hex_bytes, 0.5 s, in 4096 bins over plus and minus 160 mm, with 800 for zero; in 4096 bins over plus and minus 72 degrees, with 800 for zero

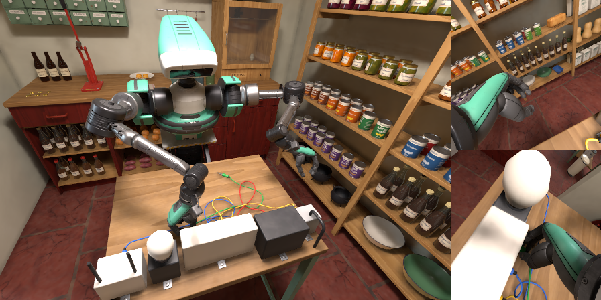R -84 615 394, 35 94 0, -92 35 -20, 5, tips 14 36 124, 25 57 126, 5 55 125, -10 41 58, -21 40 53. L 365 550 638, 25 94 -25, -95 19 -24, 23, tips 15 -27 125, 24 -66 126, 6 -66 125, -10 -40 66, -21 -39 59. Base. Camera 658, 3 58 81, 100 -5 0

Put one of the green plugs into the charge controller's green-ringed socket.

8D07D380D800800800FFF8008008008008008008008008007F78127E47F680C7DE800800800800800800C1F800800800800800800800800800800800800800800800800800800
